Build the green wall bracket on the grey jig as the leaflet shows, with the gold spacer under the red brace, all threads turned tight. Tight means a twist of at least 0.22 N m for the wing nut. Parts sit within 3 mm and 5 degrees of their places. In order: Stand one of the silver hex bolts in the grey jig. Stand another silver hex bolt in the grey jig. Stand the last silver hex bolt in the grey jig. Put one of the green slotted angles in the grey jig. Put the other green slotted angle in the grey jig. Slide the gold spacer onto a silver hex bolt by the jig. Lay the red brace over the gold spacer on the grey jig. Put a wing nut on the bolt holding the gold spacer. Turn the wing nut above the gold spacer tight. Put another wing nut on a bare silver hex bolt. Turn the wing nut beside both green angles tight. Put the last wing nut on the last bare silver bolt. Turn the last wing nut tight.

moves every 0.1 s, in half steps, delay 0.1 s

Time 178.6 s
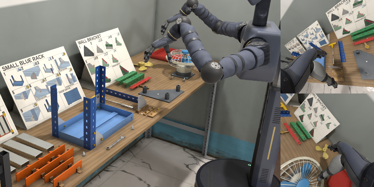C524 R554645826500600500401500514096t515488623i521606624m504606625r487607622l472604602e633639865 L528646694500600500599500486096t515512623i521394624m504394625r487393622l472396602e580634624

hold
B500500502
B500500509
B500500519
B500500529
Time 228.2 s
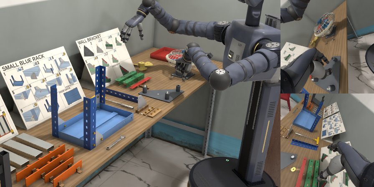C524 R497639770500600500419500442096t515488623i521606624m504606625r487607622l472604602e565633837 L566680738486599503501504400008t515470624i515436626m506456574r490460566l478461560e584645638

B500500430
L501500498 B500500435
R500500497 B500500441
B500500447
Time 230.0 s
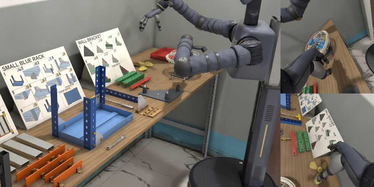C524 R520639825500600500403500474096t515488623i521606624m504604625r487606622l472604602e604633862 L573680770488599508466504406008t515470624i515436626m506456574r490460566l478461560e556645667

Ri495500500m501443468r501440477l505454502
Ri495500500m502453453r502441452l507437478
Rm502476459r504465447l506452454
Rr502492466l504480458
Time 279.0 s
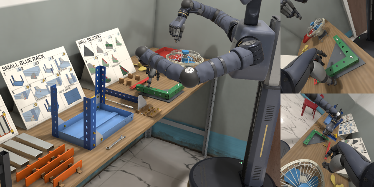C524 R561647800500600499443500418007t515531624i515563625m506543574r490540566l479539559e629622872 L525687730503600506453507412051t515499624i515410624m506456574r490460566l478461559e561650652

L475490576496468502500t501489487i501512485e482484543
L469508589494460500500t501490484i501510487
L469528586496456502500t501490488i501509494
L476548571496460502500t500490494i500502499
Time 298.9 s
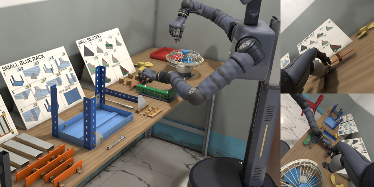C524 R561647800500600499443500418007t515531624i515563625m506543574r490540566l479539559e629622872 L511703767448577538563564456008t516463623i524440625m506440624r490457556l478458551e574678660

Lt499513501m500495501r500502507l501502506
Lt499509501r500500504l501501503
Lt500502500r500500504l500500502
L505494497t500499500i500499500r500500502l500500502
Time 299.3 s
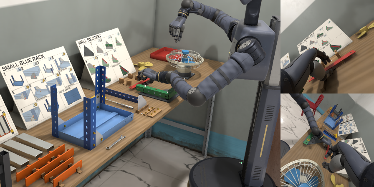C524 R561647800500600499443500418007t515531624i515563625m506543574r490540566l479539559e629622872 L511703767448576538563564456026t515475624i524434625m506434625r490459562l479461556e574678660

L508488494r500500502l501501502
L511484491t500498500r500500502l501501503
L513482490
L512484492r500501501
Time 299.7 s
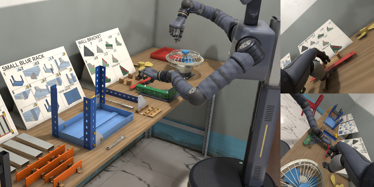C524 R561647800500600499443500418007t515531624i515563625m506543574r490540566l479539559e629622872 L513701765448577538563564456025t515474624i524434625m506434625r490459565l479461559e575677658

L510486495
L504492495
hold
L500500500
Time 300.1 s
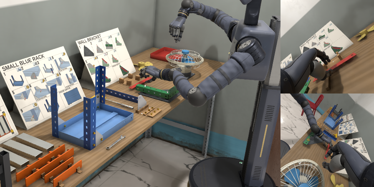C524 R561647800500600499443500418007t515531624i515563625m506543574r490540566l479539559e629622872 L514698764448577538563564456024t515473624i524434625m506434625r490460566l479461560e574677656

hold
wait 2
L499492502495498493500t500504500i500496500m500495500
L496486502490498487500
L492480506484498479500e456444515
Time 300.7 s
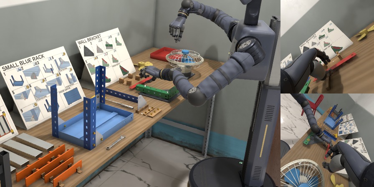C524 R561647800500600499443500418007t515531624i515563625m506543574r490540566l479539559e629622872 L514697764450579536565561456028t515475624i524432625m506431625r490460566l479461560e572674657

L487482510481496470500e448432527
L480484514476494464500
L479492516474494460500
L480498517474496460500
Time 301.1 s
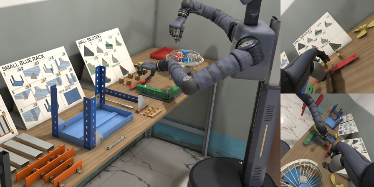C524 R561647800500600499443500418007t515531624i515563625m506543574r490540566l479539559e629622872 L511695766468592521578538450032t515477624i524430625m506429625r490460566l479461560e562660666

L483504514477496465500
L488508511482496472500
L492512506485496477500
L496512502489498482500
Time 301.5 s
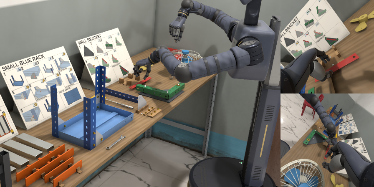C524 R561647800500600499443500418007t515531624i515563625m506543574r490540566l479539559e629622872 L509696768491599505585510449033t515477624i524430625m506429625r490460566l479461560e558653676

L499510502493500489500
L499504502497500495500
L500500500
hold
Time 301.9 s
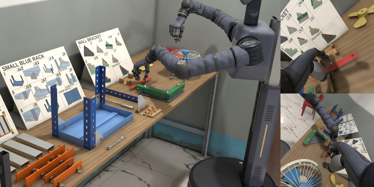C524 R561647800500600499443500418007t515531624i515563625m506543574r490540566l479539559e629622872 L509698768499600501586501449033t515477624i524430625m506429625r490460566l479461560e557652679

hold
L500516497502502501500
L501532496503506503500
L501536496
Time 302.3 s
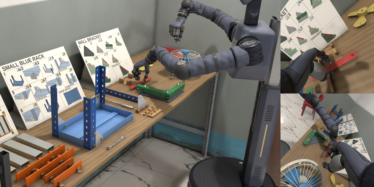C524 R561647800500600499443500418007t515531624i515563625m506543574r490540566l479539559e629622872 L509701768498600502585503448033t515477624i524430625m506429625r490460566l479461560e558654678

L501528498e504508495
L500514500
hold
L500500500
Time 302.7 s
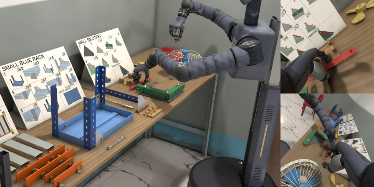C524 R561647800500600499443500418007t515531624i515563625m506543574r490540566l479539559e629622872 L509705768498600502585503447033t515477624i524430625m506429625r490460566l479461560e558655677

hold
Lt500497500i500503500m500504500
Lt500491500i500509500m500505500
Li500504500
Lt500497500i500504500m500505500
Lt500503500i500499500m500505500
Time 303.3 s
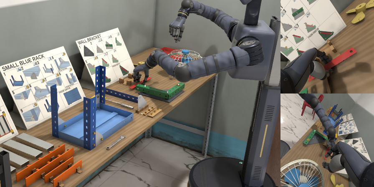C524 R561647800500600499443500418007t515531624i515563625m506543574r490540566l479539559e629622872 L509705768498600502585503447022t515471624i524434625m506433625r490460566l479461560e558655677

Lt500501500i500501500m500501500
Lt501493498i500503499m500501499r500500499l500500499
Lt501485496i499505498m500502498r500500497l501500497
L500498500t501485496i499506498m500506497
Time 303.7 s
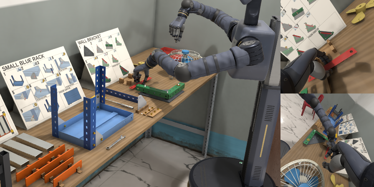C524 R561647800500600499443500418007t515531624i515563625m506543574r490540566l479539559e629622872 L509705768498600502585503447021t515471624i524435625m506435625r490460565l479461559e558655677

L500492500t501488497i499507498r500500497
L500486500r500500497l501500497
Lt501493498
L500496500i500502500r500500497
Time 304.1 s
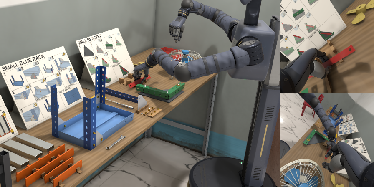C524 R561647800500600499443500418007t515531624i515563625m506543574r490540566l479539559e629622872 L509704768498600502585503447003t516459621i523441623m506441623r490460561l479461555e558654677

L500498500m500501500r500499497l500500498
Lt500498500i500502500m500502500
Lr500499498l500499498
Lm500502500r500499498
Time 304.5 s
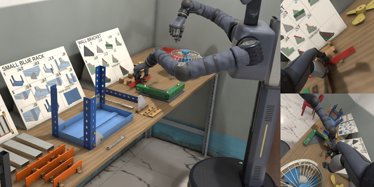C524 R561647800500600499443500418007t515531624i515563625m506543574r490540566l479539559e629622872 L509703768498600502585503447001t516458621i523442624m506441623r490459558l479461553e558654677

Lt500498500i500502500
Ll500499499
Lr499499499
Li499502499m500502500
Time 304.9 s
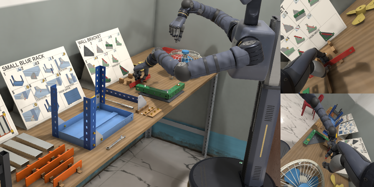C524 R561647800500600499443500418007t515531624i515563625m506543574r490540566l479539559e629622872 L509703768498600502585503447000t516457621i523443624m506442623r490459557l479460552e558654677

Lt500497499r499499499l500499499
Lr500499499
L500490500i500502500
L501482498
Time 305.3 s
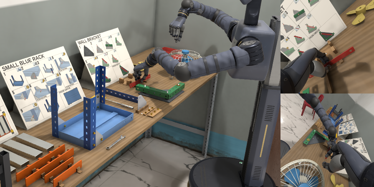C524 R561647800500600499443500418007t515531624i515563625m506543574r490540566l479539559e629622872 L509703768498600502585503447000t516457621i523443624m506443624r490458556l478459551e558654677

L500476500
L500480500i500503499
L500488500
hold
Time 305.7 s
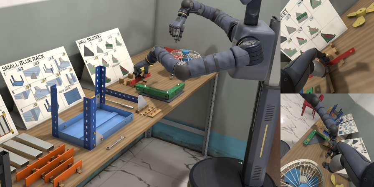C524 R561647800500600499443500418007t515531624i515563625m506543574r490540566l479539559e629622872 L509699768497600502585503447000t516457621i523444624m506443624r490457556l478459551e557652677

Lm500502499
hold
L501498498500500503500
L503492500505498510500
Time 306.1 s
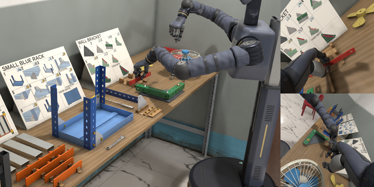C524 R561647800500600499443500418007t515531624i515563625m506543574r490540566l479539559e629622872 L509699768497600502585503447000t516458622i523444624m506443624r490457556l478459551e558652677

L504488498508496515500
L507486495513494524500
L512486495517492533500
L518496491519490540500
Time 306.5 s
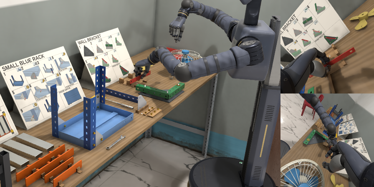C524 R561647800500600499443500418007t515531624i515563625m506543574r490540566l479539559e629622872 L509696768483598509585519451000t516458622i523444624m506443624r490457556l478459551e559656671

L521508491521488544500t501496499
L518518494521488544500m500502500e534562479
L511522496518490541500
L507524498513492534500
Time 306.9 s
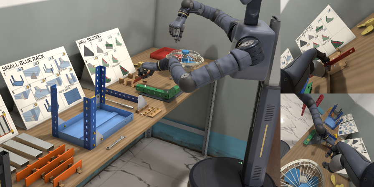C524 R561647800500600499443500418007t515531624i515563625m506543574r490540566l479539559e629622872 L512698767453586520578551463000t516458622i523444624m506443624r490457556l478459551e566669667

L506522500509494526500m500502499
L503520500505496515500t501495499
L500518500
Li499503499
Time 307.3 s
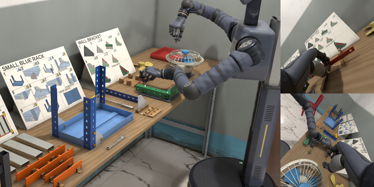C524 R561647800500600499443500418007t515531624i515563625m506543574r490540566l479539559e629622872 L512702767440577523570564469000t517458622i523444624m506444624r490457556l478459551e570675667

Lm500502499
Li499504499m500503499
Lt501495498
Lt500496498i500503499m500502499
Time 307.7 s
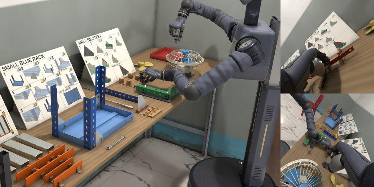C524 R561647800500600499443500418007t515531624i515563625m506543574r490540566l479539559e629622872 L512703767440576523570564469000t517457623i523444624m506444624r490457556l478459551e570675668

Lt500498500i500501500m500501500
Lt500501500i500499500m500499500
Lt500502500i500497500m500497500
Lt500503500i500496500m500496500
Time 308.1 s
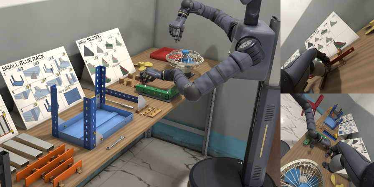C524 R561647800500600499443500418007t515531624i515563625m506543574r490540566l479539559e629622872 L512703767440576523570564469001t517459623i523443625m507444624r490457556l478459551e570675668

Lt500504500i500495500m500495500
Lt499511501i500494501m500493501r500500503l500501501
Lt499513501i500495501r500501504l500502505
Lt499513501m500496501r500502507l500501504
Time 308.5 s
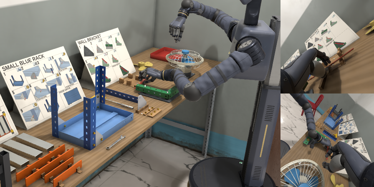C524 R561647800500600499443500418007t515531624i515563625m506543574r490540566l479539559e629622872 L512703767440576523570564469011t516464623i523438625m507438624r490457556l478459551e570675667

Lt499509500i501498500r500501504l501501506
Lt499502500r500499504
L505496497t500497500m500499500r500500502l501501504
L510488495i500499500r500500502l500500502
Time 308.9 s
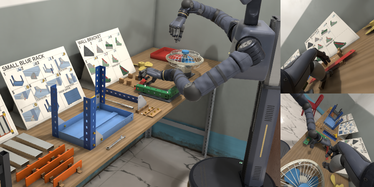C524 R561647800500600499443500418007t515531624i515563625m506543574r490540566l479539559e629622872 L512703767440576523570564469027t515476624i524434625m507434625r490458563l479461558e570675667

L512484495
L514482496r500501501l500500501
L514484496r500501501e496492492
L511486496e495490493
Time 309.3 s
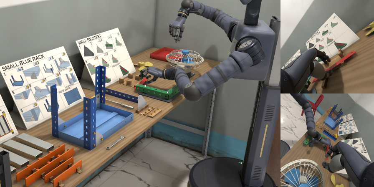C524 R561647800500600499443500418007t515531624i515563625m506543574r490540566l479539559e629622872 L515699765440576523570564469024t515473624i524434625m507434625r490459565l479461559e570674666

L507492498r500500501
L501496498
hold
hold
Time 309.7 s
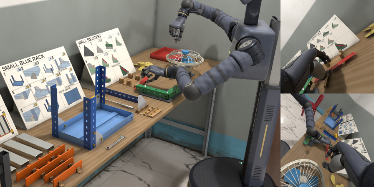C524 R561647800500600499443500418007t515531624i515563625m506543574r490540566l479539559e629622872 L516698765440576523570564469024t515473624i524434625m507434625r490459566l479461560e570674665

L499492502498502493500t500504500i500496500m500496500
L496484502495504485500
L489480504489506475500i500496500
L482482506486506467500
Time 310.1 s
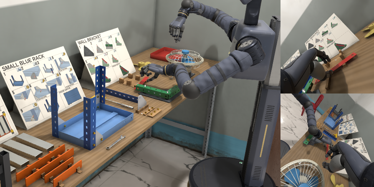C524 R561647800500600499443500418007t515531624i515563625m506543574r490540566l479539559e629622872 L515696765448583521575556465032t515477624i524430625m507430625r490459566l479461560e567669665

L475486511484508460500
L471492512481508455500e463436529
L473500514481508458500e467440535
L480506512483508462500
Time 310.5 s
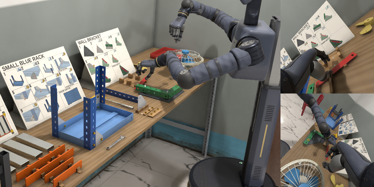C524 R561647800500600499443500418007t515531624i515563625m506543574r490540566l479539559e629622872 L510695767476597511585526455032t515477624i524429625m507430625r490459566l479461560e560657671

L485512508486506467500
L490512505489506475500
L495512503491504482500
L499510502495502488500
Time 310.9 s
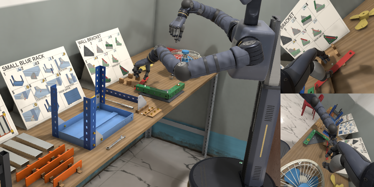C524 R561647800500600499443500418007t515531624i515563625m506543574r490540566l479539559e629622872 L509697768496600502586505450032t515477624i524429625m507430625r490459566l479461560e558653678

hold
hold
hold
L501498498499492502500
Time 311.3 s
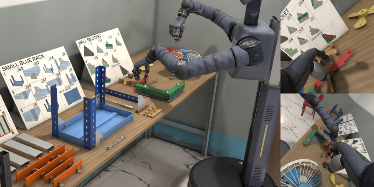C524 R561647800500600499443500418007t515531624i515563625m506543574r490540566l479539559e629622872 L509698768498600502586502449032t515477624i524429625m507430625r490459566l479461560e558653678

L503498497498484506500
L504494498498478509500
L506494500496474507500
L506498500496476507500
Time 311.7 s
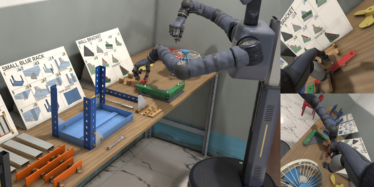C524 R561647800500600499443500418007t515531624i515563625m506543574r490540566l479539559e629622872 L509697768494600499593505463032t515477624i524429625m507430625r490459566l479461560e558653681

L506504500498482506500
L504510498497490503500
L501514498
L500510500
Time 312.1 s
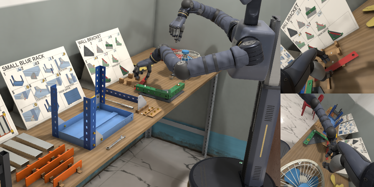C524 R561647800500600499443500418007t515531624i515563625m506543574r490540566l479539559e629622872 L510699768491600497595508471032t515477624i524429625m507430625r490459566l479461560e558654683

hold
hold
hold
L498506499505502494500
L498512496509504489500e500502484
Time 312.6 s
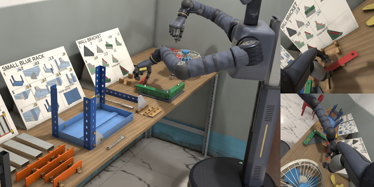C524 R561647800500600499443500418007t515531624i515563625m506543574r490540566l479539559e629622872 L510699768492600497595507471032t515477624i524429625m507430625r490459566l479461560e558655683

L497520495509504492500
L498522496508504494500
L500522497
L500518500
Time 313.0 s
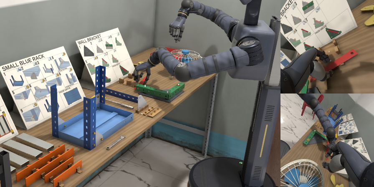C524 R561647800500600499443500418007t515531624i515563625m506543574r490540566l479539559e629622872 L510704767498600503595503468032t515477624i524429625m507430625r490459566l479461560e559657680

hold
hold
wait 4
L500502500
hold
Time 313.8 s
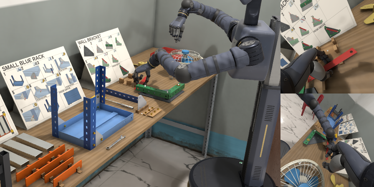C524 R561647800500600499443500418007t515531624i515563625m506543574r490540566l479539559e629622872 L510705767498600504595503468032t515477624i524429625m507430625r490459566l479461560e559657680

hold
hold
L501500498i500500501
L501502498
L500504500
L500506500
R500500500
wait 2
L500504500
Li500500499
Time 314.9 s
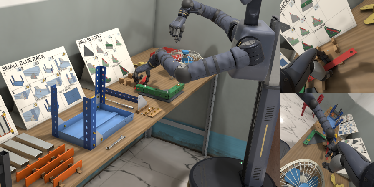C524 R561647800500600499443500418007t515531624i515563625m506543574r490540566l479539559e629622872 L510705767497600504595504468032t515477624i524429626m507430625r490459566l479461560e559657680

L500506500
L500508500
hold
L501506498
hold
Li500500501
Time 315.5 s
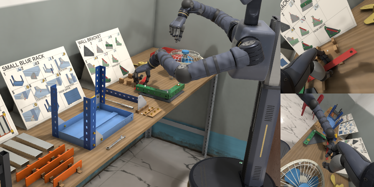C524 R561647800500600499443500418007t515531624i515563625m506543574r490540566l479539559e629622872 L510705768497600504595504468032t515477624i524429625m507430625r490459566l479461560e559658680

Lt500497500i500502501m500504500
Lt500491500i500510500m500505500
Lt500496500i500505500
Lt500496500i500506500m500505500
Lt500502500i500504500m500504500
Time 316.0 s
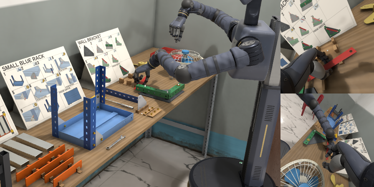C524 R561647800500600499443500418007t515531624i515563625m506543574r490540566l479539559e629622872 L510706767497600504595504468022t515472624i524435625m507434625r490459566l479461560e559658680

Lt500499500i500501500m499500500
Lt500493498i500503499m499501499r500500499l500500499
Lt501487496i499505498m500503498r500500497l501500497
Lt501487496i499507498m500505498
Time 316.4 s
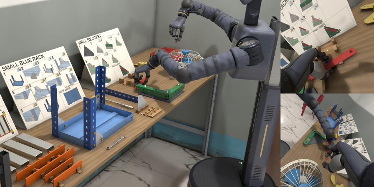C524 R561647800500600499443500418007t515531624i515563625m506543574r490540566l479539559e629622872 L510706767498600504595504468018t515469623i524436625m506436624r490459565l479461559e559658680

L501496498t501490498i499508498r500500497
L501490498t500496499i499506498m500503499r500500497l501500497
L500488500i499505499m500502500
Lt500497500m500502500r500500497
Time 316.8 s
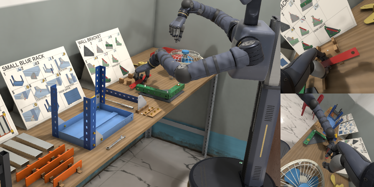C524 R561647800500600499443500418007t515531624i515563625m506543574r490540566l479539559e629622872 L510705767498600503595503468003t516461621i523444623m506441623r490460561l480461555e559657680

Lm500502500r500500497l500500498
Lt500496500m500502500l500500498
Lm500502500r500499497l500499498
Lt500497499i500501500m500502500
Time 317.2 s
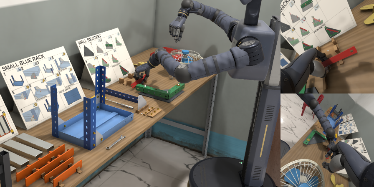C524 R561647800500600499443500418007t515531624i515563625m506543574r490540566l479539559e629622872 L510705767498600504595503468000t516459622i522445623m506443623r491460558l479461553e559657680

Lt500497499i500502500m500502500l500499499
Li500503500r499499499l500499499
hold
Lt501496499m500502500r499499499l500499499
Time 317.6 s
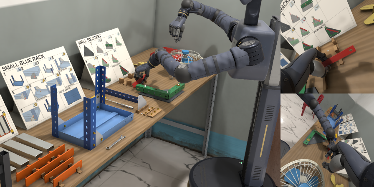C524 R561647800500600499443500418007t515531624i515563625m506543574r490540566l479539559e629622872 L510704767498600504595503468000t515458622i523446624m506444623r490458557l479459551e559657680

Lr500499499
L500498500i500502499
L500490500t500496499i500503499m500503499l500499500
L500480500r500499500
